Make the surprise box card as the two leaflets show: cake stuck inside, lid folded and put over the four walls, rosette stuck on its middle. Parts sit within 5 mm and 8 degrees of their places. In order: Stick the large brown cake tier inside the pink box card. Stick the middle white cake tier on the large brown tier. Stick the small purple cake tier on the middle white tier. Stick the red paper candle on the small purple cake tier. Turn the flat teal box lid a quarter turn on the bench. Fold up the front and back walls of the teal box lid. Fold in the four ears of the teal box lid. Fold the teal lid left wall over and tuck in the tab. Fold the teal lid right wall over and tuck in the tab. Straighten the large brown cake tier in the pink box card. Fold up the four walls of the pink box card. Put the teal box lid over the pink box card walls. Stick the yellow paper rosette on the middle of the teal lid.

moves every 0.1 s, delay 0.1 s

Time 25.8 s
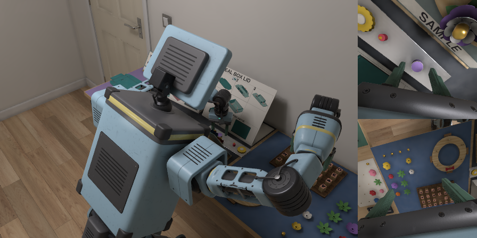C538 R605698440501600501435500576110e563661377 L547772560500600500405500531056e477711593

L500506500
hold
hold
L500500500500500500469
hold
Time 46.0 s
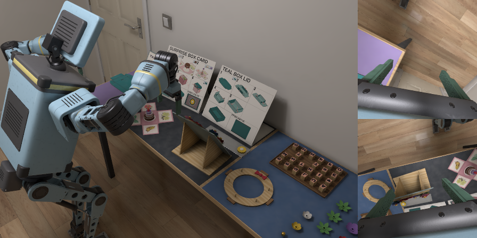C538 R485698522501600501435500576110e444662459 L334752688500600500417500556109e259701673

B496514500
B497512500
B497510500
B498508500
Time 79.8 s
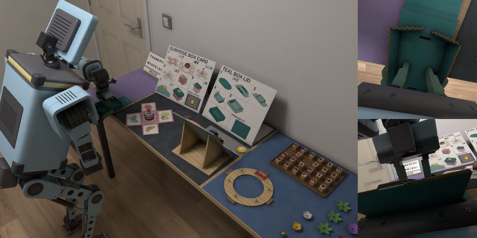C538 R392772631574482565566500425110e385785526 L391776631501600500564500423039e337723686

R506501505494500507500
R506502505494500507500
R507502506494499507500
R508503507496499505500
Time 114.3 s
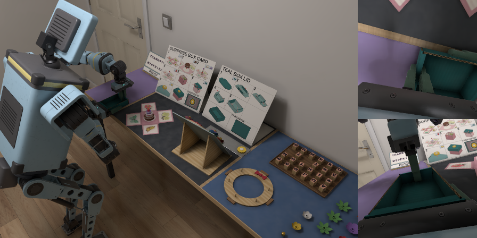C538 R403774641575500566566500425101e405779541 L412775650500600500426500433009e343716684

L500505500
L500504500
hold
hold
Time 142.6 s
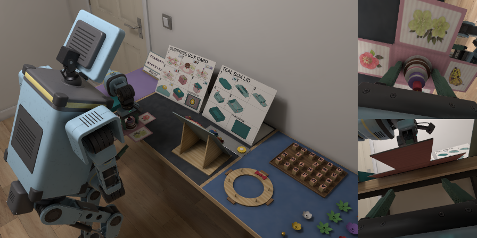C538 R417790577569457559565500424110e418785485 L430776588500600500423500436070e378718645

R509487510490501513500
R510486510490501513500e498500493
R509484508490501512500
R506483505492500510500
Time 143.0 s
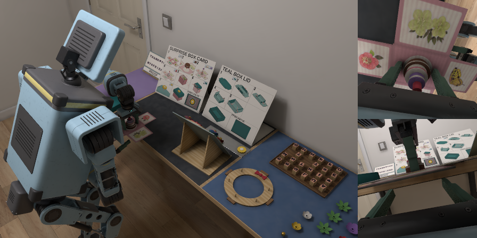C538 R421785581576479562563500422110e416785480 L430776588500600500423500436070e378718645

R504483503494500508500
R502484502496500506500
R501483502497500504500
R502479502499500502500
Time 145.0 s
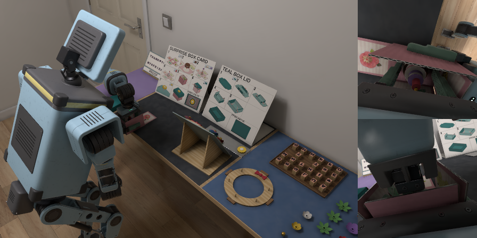C538 R435768593578508563563500422100e415785488 L430772587500600500423500436070e378716645

L502459503
L505463507499500501500
L514476520499500502500
L522490532498500503500
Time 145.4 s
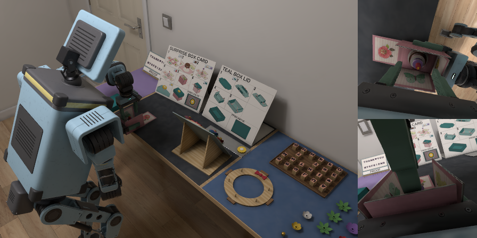C538 R435768593578508563563500422096e415785487 L431756589500600500423499436070e379707646

L526502536498500503500
L526510534498499502500
L523519526
L521525520500500500500
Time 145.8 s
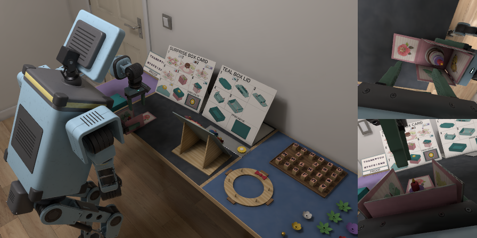C538 R435768593578509563563500422096e415785487 L440755603496600496424494436070e378707647

L517525515
L513522511
L507513506
hold
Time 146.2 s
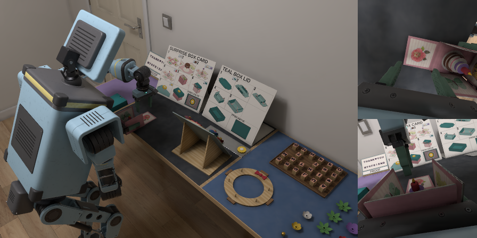C538 R435768593578509563563500422096e415785487 L448765610495600496424494436070e380712645

hold
hold
L501511501e502500499
L502522501500501500500e501507498
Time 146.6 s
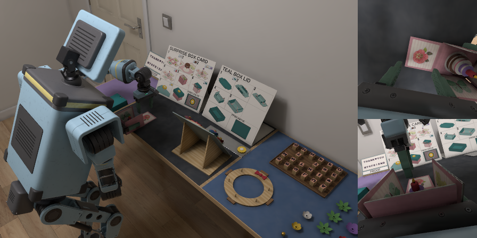C538 R435768593578509563563500422096e415785487 L448766611496600496424494436070e380712645

L501523500
L500519499
L498512498
L495505496
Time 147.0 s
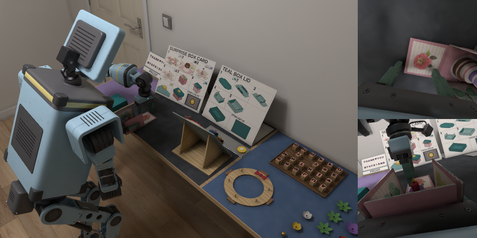C538 R435768593578509563563500422096e415784487 L449775611495600496423494436070e380716644

L494499496
L495496496
L497491498
L497488498
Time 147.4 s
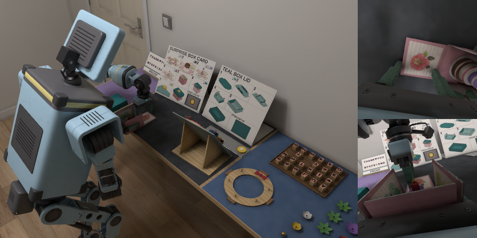C538 R435768593578509563563500422096e415784487 L447775609496600497423495436070e379716644

L497485497
L495483496
L493481494
L490480492
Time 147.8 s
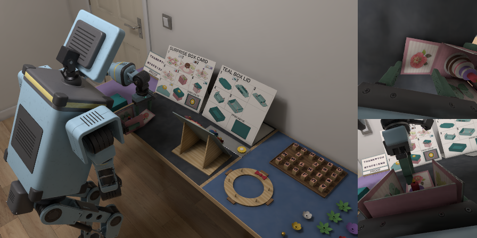C538 R435768593578508563563500422096e415784487 L446769608496600497423495436070e379713645

L487481489
L484484487
L481489485
L480492484
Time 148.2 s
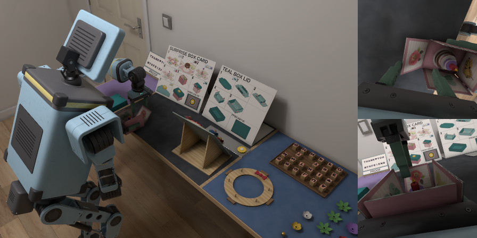C538 R435768593578508563563500422096e415784487 L441761604496600497423495436070e377710647

L481495485
L482497486
L483499487
L485499488
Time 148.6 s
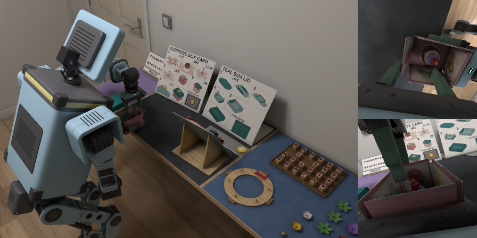C538 R435768593578508563563500422096e415784487 L433759598496600497423495436070e375709648

L490500492
hold
hold
hold
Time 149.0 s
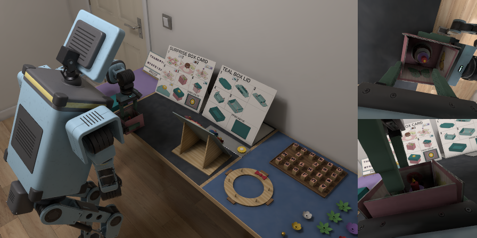C538 R435768593578508563563500422096e415784487 L428759594496600497423495436070e374710648

R500500500500500500494
hold
hold
hold
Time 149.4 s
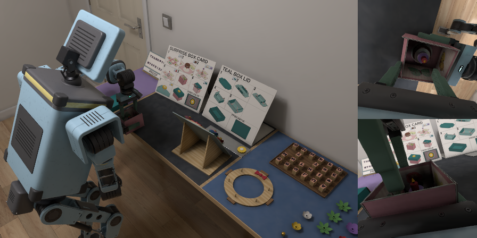C538 R435768593578508563563500422091e415784487 L429759594496600497423494436070e374710648

L500488502502497498540
L498477505504493496500e496483504
L493481512503482497500e486485509
L487493519501471499500
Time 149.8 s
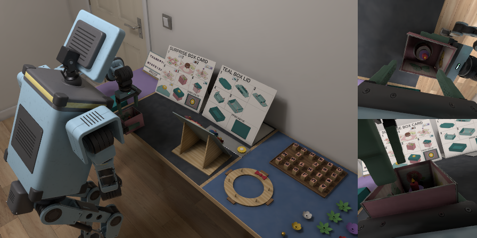C538 R435768593578508563563500422091e415785487 L428753596499600500428500430100e373706649

L484499524500466499500
L483501523500465500500
L483500522500465500500
L483500523500465500500
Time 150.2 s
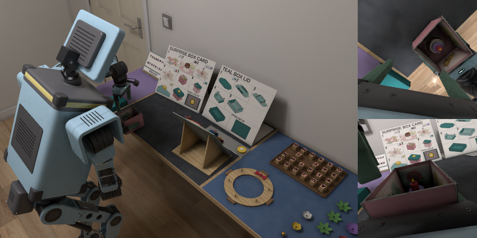C538 R435768593578508563563500422091e415784487 L421752605500600500471500404110e363705654

L483500523500465500500
L482502525500465501500e471497507
L479506530500467501500
L475510535500469500500
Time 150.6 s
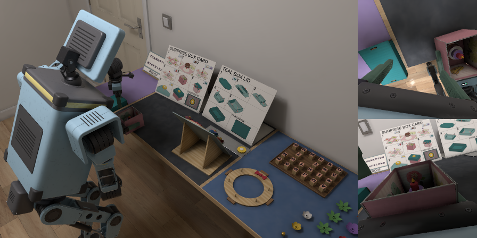C538 R435768593578508563563500422091e415785487 L413753615500600500522500402110e350705657

L472514539500473500500
L473515538501477500500
L476514533501481500500
L482510525500486500500
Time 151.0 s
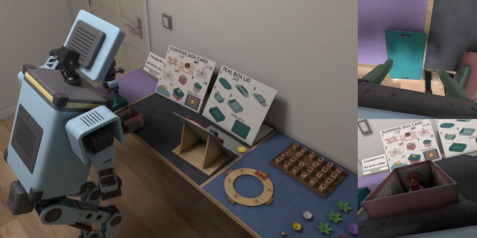C538 R435768593578508563563500422091e415785487 L401758631500600500557500418110e331707658

L490506514500492500500
hold
hold
hold
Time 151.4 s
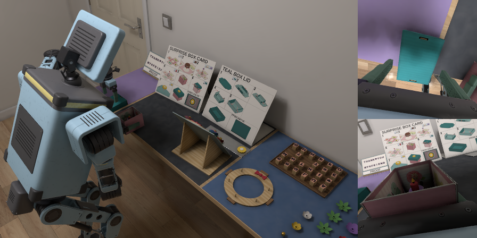C538 R435768593578508563563500422091e415785487 L397761636500600500565500424110e323708657

L501509500
L502518500500499500500
L502522500
L501520500e501503500
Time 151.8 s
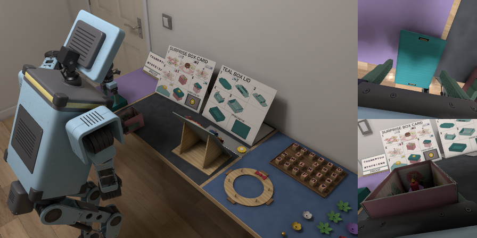C538 R435768593578508563563500422091e415785487 L398766636500600500566500425110e323709657

L500519500
L500516501
L500510500
hold
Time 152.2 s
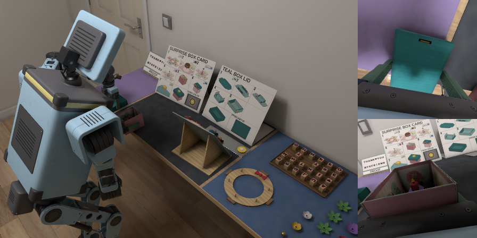C538 R435768593578508563563500422091e415785487 L398773636500600500566500425110e324711657

hold
L500500500500500500489
hold
hold
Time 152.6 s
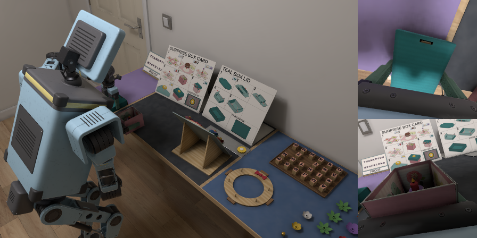C538 R435768593578508563563500422091e415785487 L398773636500600500566500425101e324711657

hold
L500498500500500500497
L501486499
L503472495
L510464484
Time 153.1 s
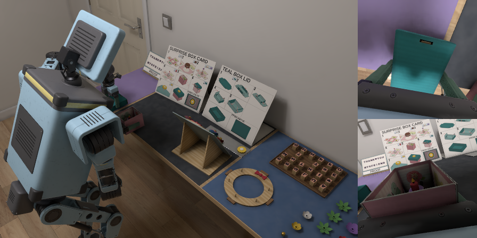C538 R435768593578508563563500422091e415785487 L398769636500600500566500425101e324711657

L517463472
R501500500 L522463465
L524466463
L525473460e550486495
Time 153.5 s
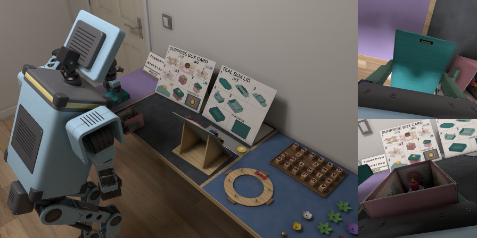C538 R435768593578508563563500422091e415785487 L406753624500600500566500425101e334706658

L527482457e552488492
L528491454500501500500e554493488
L529498454e554498484
L529500454500502500500e553498480
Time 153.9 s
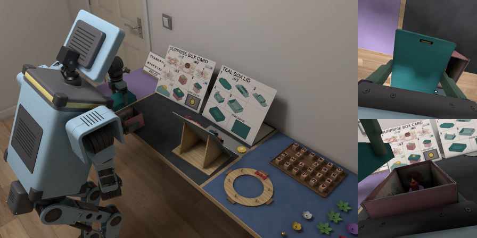C538 R435768593578508563563500422091e415784487 L418747606500600500565500424101e356702655

L528501456
L520507467
L512514480
L505516492
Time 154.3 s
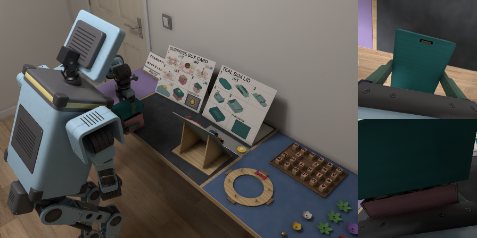C538 R435768593578508563563500422091e415785487 L429749589499600501564501423101e377702647

L501512498
L500507500
hold
hold
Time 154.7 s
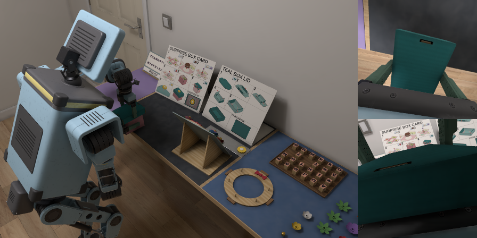C538 R435768593578508563563500422091e415785487 L429753588500600500564500423101e379705646

hold
L500506500
L500511500
L500509500
hold
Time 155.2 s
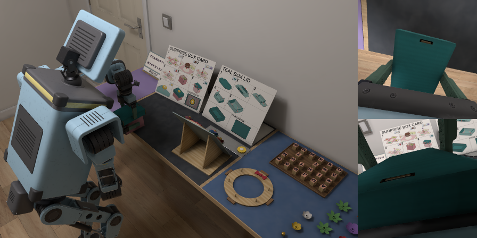C538 R435768593578508563563500422091e415785487 L430755588500600500564500423101e379706646

L499502500500501500500
hold
hold
R500500501499500501519
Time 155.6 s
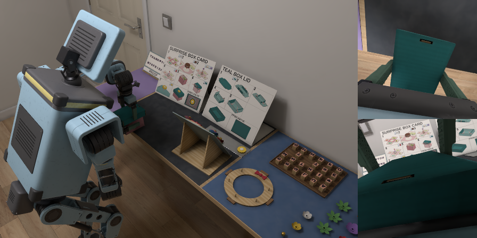C538 R435768593578508563563500422091e415785487 L430756588500600500564500423101e378707646

hold
R500500500
hold
hold
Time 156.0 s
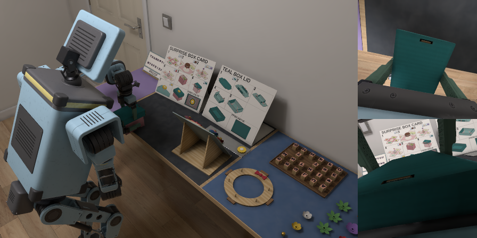C538 R435768593578508562563500422110e415785487 L430756588500600500564500423101e378707646

hold
R499500499
R493501494
R485502488 L500501500
R480504484 L500504500
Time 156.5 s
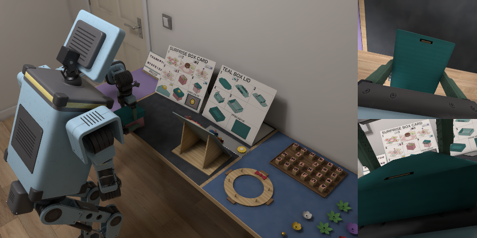C538 R433768591578508562563500422110e414785487 L429756588500600500564500423101e378707646

R478504483 L500508500
R480503484 L500510500
R483503487 L501509501
R490502492 L505502504
